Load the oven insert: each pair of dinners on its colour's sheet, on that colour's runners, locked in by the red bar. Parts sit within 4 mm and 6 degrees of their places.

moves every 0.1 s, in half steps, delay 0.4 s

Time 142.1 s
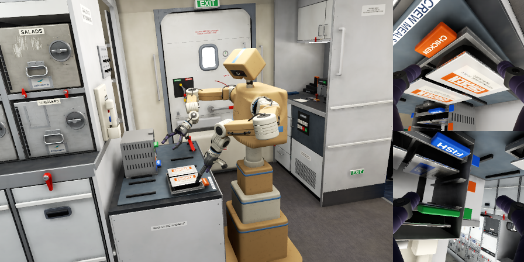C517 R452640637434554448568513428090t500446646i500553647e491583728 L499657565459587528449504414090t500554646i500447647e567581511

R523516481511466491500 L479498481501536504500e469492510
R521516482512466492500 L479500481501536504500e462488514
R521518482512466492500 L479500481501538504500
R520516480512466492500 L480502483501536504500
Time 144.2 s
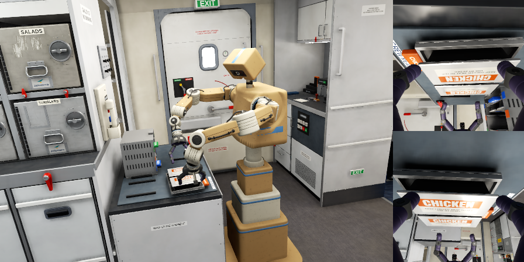C517 R470657618513582444597500522090t500446646i500553647e493580703 L486657552487582556403500477090t500554646i500447647e549578519

R504538483 L497540521
R507528486 L498526520
R507512489 L500510518
R505500493 L499500514
R505498493 L499498511
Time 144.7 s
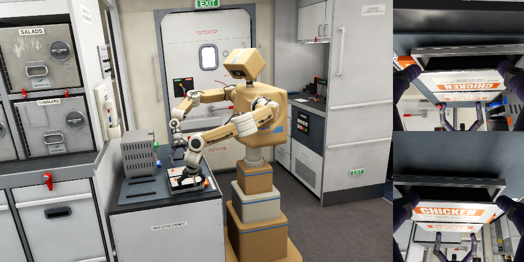C517 R470662616513582444597500522090t500446646i500553647e493584700 L485662554488582556403501478090t500554646i500447647e547581520

L501496507
Lt500499500
R502498506 L503496500
R502498511 L505496496
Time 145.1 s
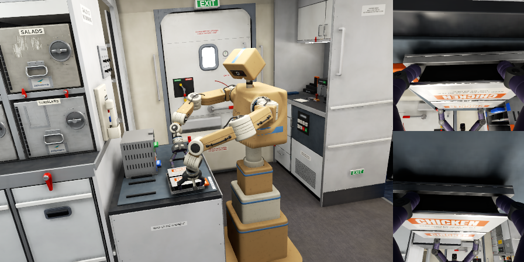C517 R471666613513582444597500522090t500446646i500553647e495587696 L484667557488582556403501477090t500554646i500447647e546584521

R501498517 L507498489
R500498521 L507500484
R500510518 L507510486
R499520511 L505520493
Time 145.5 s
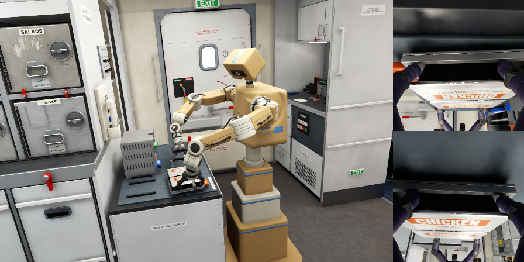C517 R471667612513582444598500522090t500446646i500553647e495588695 L484667558487582556403500477090t500553646i500447647e546584521

R503524503 L504524502
R505520496 L502520509
R505510493 L500510513
R506502492 L497502515
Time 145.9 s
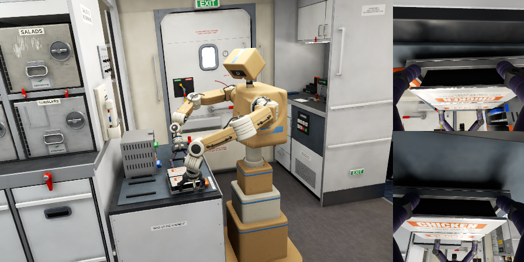C517 R471668616512582444598500522090t500446646i500553647e494588699 L485668555487582556403500477089t500553646i500447647e546584520

R506496492 L497496515
R508496488500500500500t500501500 L497496518t500501500
hold
L499494517
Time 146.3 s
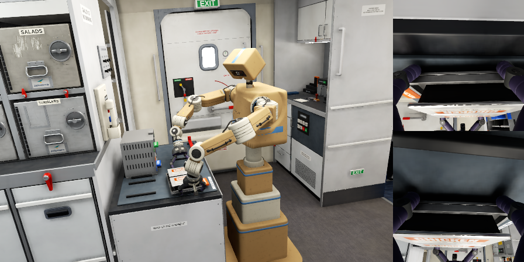C517 R471672615513582444597500522090t500446646i500553647e495591696 L485672555488582556403501477089t500553646i500447647e545587521

hold
hold
R509474495 L497476524
R506456508497500503500 L496458535503500503500
